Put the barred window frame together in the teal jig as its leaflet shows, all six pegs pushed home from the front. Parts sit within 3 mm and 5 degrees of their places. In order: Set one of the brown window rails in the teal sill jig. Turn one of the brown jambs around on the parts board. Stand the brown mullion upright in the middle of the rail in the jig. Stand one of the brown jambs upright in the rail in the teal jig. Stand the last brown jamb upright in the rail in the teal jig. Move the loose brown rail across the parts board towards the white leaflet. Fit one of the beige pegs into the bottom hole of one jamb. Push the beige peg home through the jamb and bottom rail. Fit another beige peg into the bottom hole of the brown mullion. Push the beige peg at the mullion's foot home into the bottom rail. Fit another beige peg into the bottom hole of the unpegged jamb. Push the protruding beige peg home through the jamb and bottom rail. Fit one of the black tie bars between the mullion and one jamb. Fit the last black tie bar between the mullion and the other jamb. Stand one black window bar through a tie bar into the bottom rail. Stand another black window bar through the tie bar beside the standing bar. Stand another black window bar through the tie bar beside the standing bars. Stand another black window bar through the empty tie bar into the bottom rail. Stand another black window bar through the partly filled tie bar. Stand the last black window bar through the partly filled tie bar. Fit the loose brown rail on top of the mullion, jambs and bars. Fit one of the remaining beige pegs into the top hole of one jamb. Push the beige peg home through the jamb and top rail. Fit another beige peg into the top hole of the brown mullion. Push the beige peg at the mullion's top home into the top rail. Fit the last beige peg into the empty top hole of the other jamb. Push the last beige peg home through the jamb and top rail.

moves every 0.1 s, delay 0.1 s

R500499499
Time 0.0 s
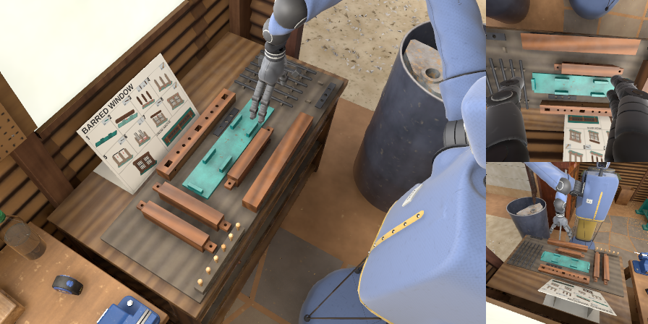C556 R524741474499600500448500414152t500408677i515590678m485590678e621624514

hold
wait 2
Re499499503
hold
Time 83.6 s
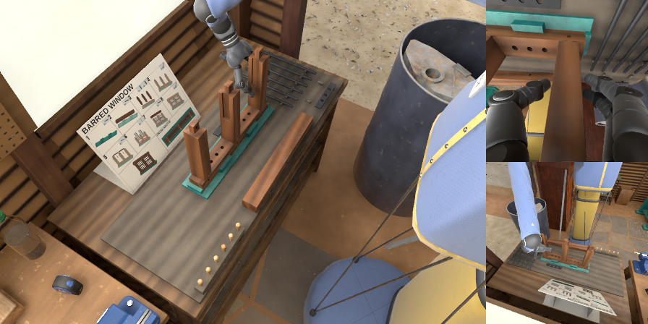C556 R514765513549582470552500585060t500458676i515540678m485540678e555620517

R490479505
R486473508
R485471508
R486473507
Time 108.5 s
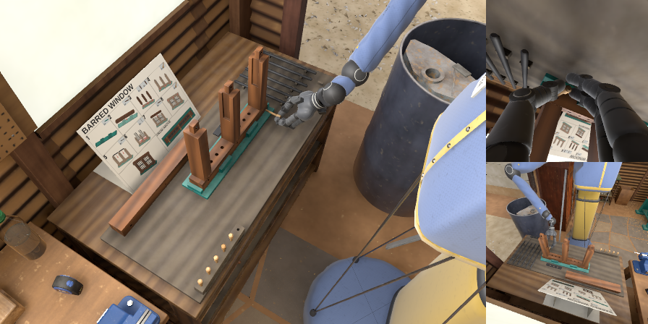C556 R540795501442577528486524404003t500486676i515508677m485515678e652659545

R498498498502498499500
R498498498502498499500
R498498498
R497498500500499500500
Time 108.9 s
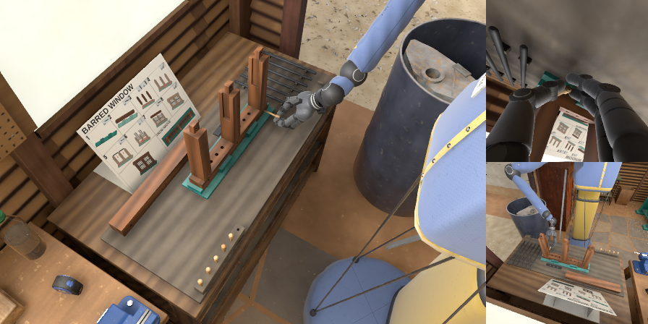C556 R539795501442577528489527404003t500486676i515508677m485515678e651660545

R496498501
R496499502
R496499501
R496498501
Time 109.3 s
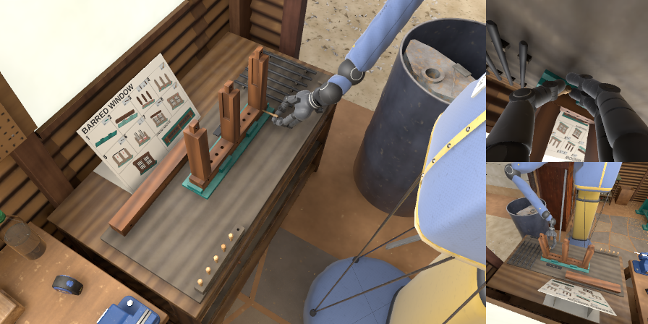C556 R537795502442577528490527404003t500486676i515508677m485515678e650659545

R496498501
R496498501
R496498502
R497499502
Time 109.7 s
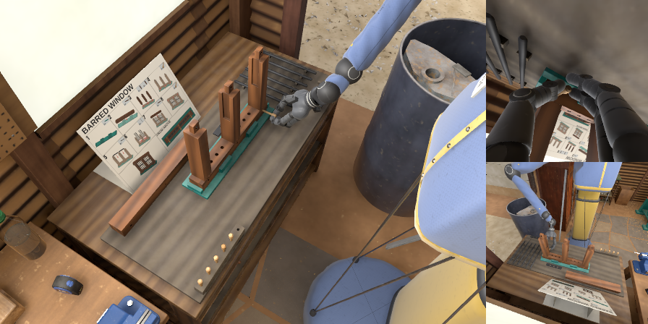C556 R535795503442577527490527404003t500486676i515508677m485515678e649659545

R497499502
R496498501
R496498501
R496499501
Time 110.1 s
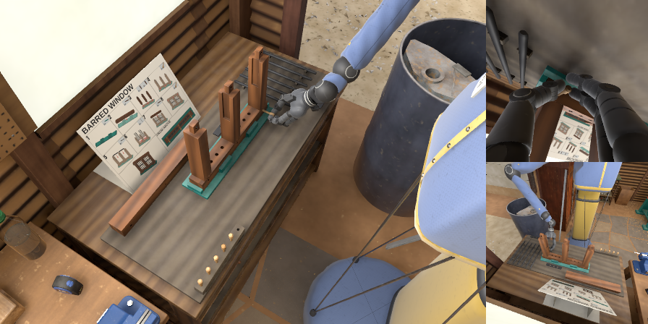C556 R533795504442577527490527404003t500486676i515508677m485515678e649659545

R497499502
R497498502
R496498502
R496498501
